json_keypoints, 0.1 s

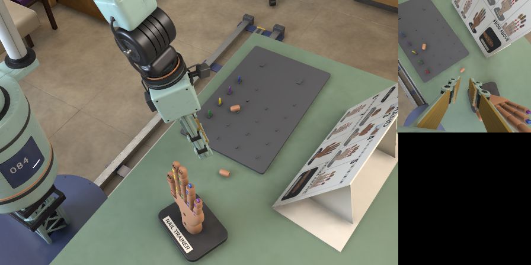R 608 224 161, 23 13 -96, 72 -69 8, 30. Base. Camera 972 -275 968, -37 51 -78, 84 55 -5
{"arm": {"points": [580.5, 208.1, 276.5, 590.2, 240.9, 158.8, 625.9, 206.6, 162.7]}, "base": [0.0, 0.0, 0.000]}

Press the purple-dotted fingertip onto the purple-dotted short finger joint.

{"arm": {"points": [574.8, 223.6, 254.4, 592.1, 257.2, 137.9, 621.6, 217.5, 141.4]}}
